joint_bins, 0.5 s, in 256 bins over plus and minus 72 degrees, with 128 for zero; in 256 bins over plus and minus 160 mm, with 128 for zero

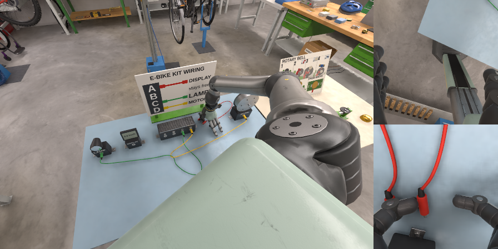R joints 49 64 -75 75 -63 -10 -86, 464 -493 5, 0 1 -100, -100 -5 0, 41, tips 0 -31 129, 23 102 129, 0 28 131, -23 100 131. L joints 162 45 -126 125 -82 49 -113, 382 250 517, 0 0 -100, 0 -100 0, 126, tips 0 76 145, 23 -74 147, 0 -74 147, -23 -74 147. Torso joints 924. Base. Head -38 54. Camera 112 -47 761, 46 -37 -81, -62 -78 0

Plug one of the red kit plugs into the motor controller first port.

128 127 128 126 127 128 128 53 128 133 128 128 128 128 128 122 128 128 128 128 128 128 128 128 128 128 128 255 128 128 128 128 128 128 128 128 128 128 128 128 128 128 128 128 128 128
